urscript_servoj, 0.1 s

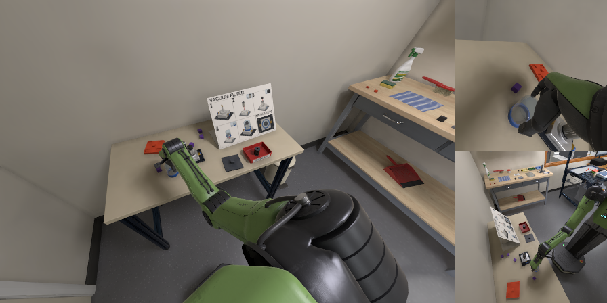R joints 33 -4 72 -68 -6, 661 -111 915, 0 0 -100, 99 12 0, 45, tips 15 6 125, 15 87 126, 6 44 74, -10 40 66. Torso joints 791. Head -38 48. Camera 112 -49 1544, 53 -41 -74, -62 -79 0
servoj([0.5701, -0.0704, 1.2644, -1.1925, -0.0975])
rq_move(136)
set_thumb([0.015, 0.006, 0.125])
set_index([0.015, 0.087, 0.126])
set_middle([0.006, 0.044, 0.074])
set_ring([-0.010, 0.040, 0.066])
set_torso([0.791])
set_head([-0.6636, 0.8382])

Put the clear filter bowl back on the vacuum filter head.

servoj([0.5655, -0.0700, 1.2445, -1.1657, -0.0980])
rq_move(140)
set_middle([0.007, 0.044, 0.074])
set_head([-0.6609, 0.8382])
